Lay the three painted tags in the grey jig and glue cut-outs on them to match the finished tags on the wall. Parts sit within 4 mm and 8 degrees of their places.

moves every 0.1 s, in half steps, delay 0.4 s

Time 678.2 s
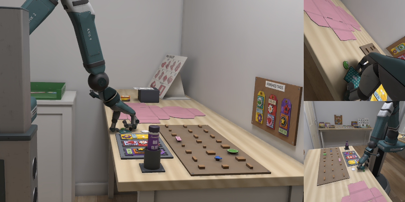C510 R474583572500600500588500547026t516518607i517574607m506544574e421449540

Rm500500497
Rt500503499m500500497
Rm500500497
hold
R500500500
R501494498
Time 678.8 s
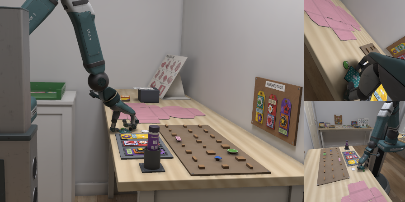C510 R474583572500600500588500547025t517519607i516574607m506544570e421449540

R501484498m500501499
R501464496
R506450489500504500500
R521458467500510500500
R539472442500518500500
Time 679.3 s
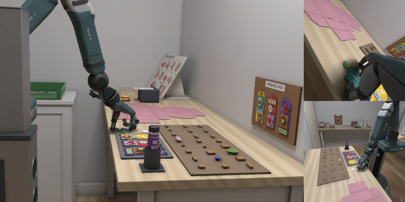C510 R474583572500600500588500547025t517519607i516575608m506544568e421448540

R552488424500524500500
R557500410500526500500
R559504407498524499500
R557504412498522499500
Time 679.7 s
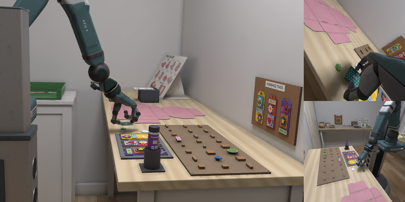C510 R476574569500600500590500544026t517519606i516575608m506545567e415443535

R544504429500518500500
R530504449500514500500
R518500470
hold
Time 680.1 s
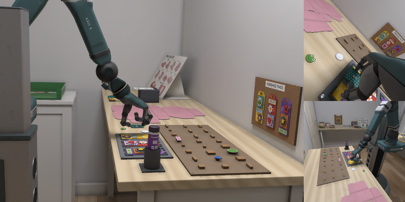C510 R487573552500600500596500527026t517519606i516575608m506545567e418444528

hold
hold
hold
hold
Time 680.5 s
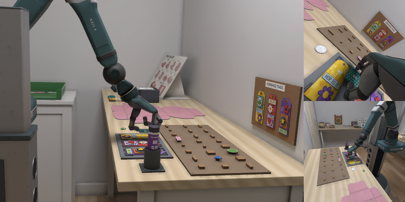C510 R494574541499600500599501517026t517519606i516575608m506545567e422445524

Ri500496499 B504500500
B515500500
B526500500
B527500500
B517500500
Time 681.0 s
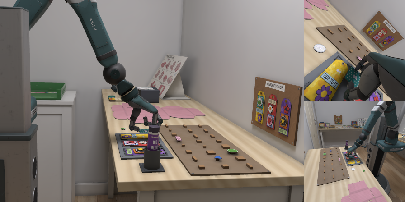C510 R494574540500600500599500517026t517519606i516575608m506545567e422445524

hold
hold
hold
hold
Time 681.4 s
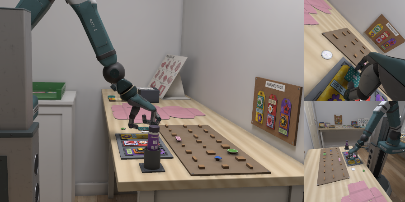C510 R493574550500600500599500517026t517519607i516575608m506545567e420445533

hold
hold
R499514502
R500526504
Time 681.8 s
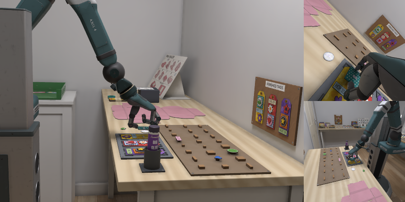C510 R493574550500600500599500517026t517519607i516575608m506545567e420445534

R501528503
R500520500
R498512499
R500508500t499502500i500497499
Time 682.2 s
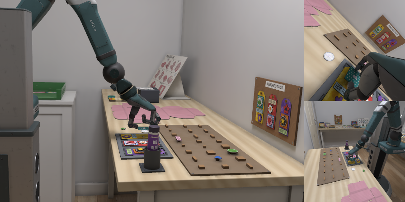C510 R493575550500600500599500517026t517519607i516575608m506545567e421446534

Rt500501500i500499500
Rt500499500i500501500
Rt499497501i500504500
Rt500496502
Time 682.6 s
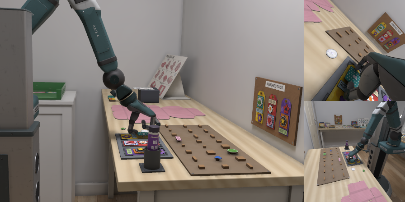C510 R493579551500600500599500517026t517519607i516575608m506545567e425448535

Rt500497501i500503501m500499503
Ri499501501m500499505
Rt500499500m500500505
Rm500500504
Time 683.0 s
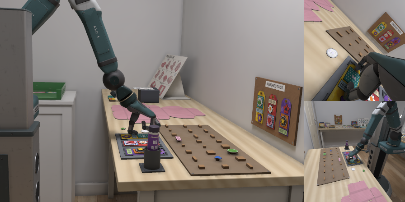C510 R493580551500600500599500517027t516518607i516576608m506545567e425449535

Rm500500503
hold
hold
R500492500
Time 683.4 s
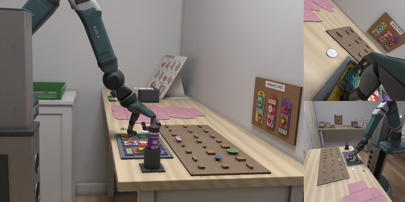C510 R493580551500600500599500517031t516515608i516579609m506544571e425449535

R499484502t500502499
R500472506500498500500t499503500i500498500m500500499
R502464518500494500500t500503499i501497499m500500501
R503472544500490500500t500501500i500498499m500500499
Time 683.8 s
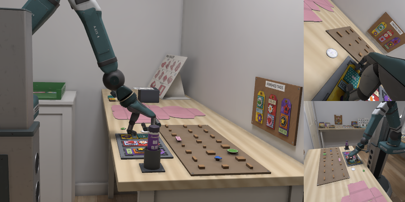C510 R493580551500600500599500517032t516515608i516579609m506544574e425449535

R504486568500484500500t500501500i500498500m500500497
R506498581500482500500t500501499i500499499m500500501
R506502581500484500500m500500502
R504502568500486500500m500500502
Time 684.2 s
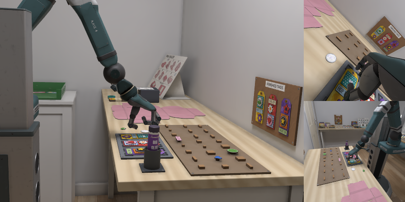C510 R493574554500600500598500520028t516517607i516577608m506544574e421446535

R501502548500490500500
R499502525
R498500510
hold
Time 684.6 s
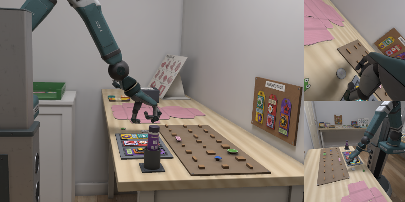C510 R494573570500600500595500532026t516518607i516575607m506544574e421447541

hold
R499514502
R502526501
R502534501
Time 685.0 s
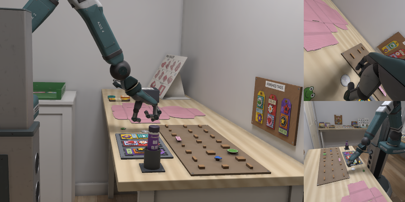C510 R494573574500600500594500535026t516518606i516575607m506544574e422448543

R500534500
R500528500
R500520500
R500514500
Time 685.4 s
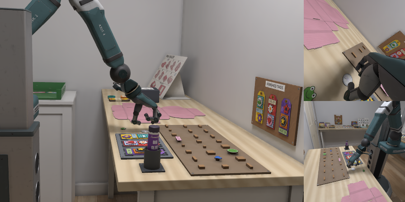C510 R495577575500600500594500535026t516518606i516575607m506544574e424449544

R500508500
R500504500
hold
Rt501505500i500496501
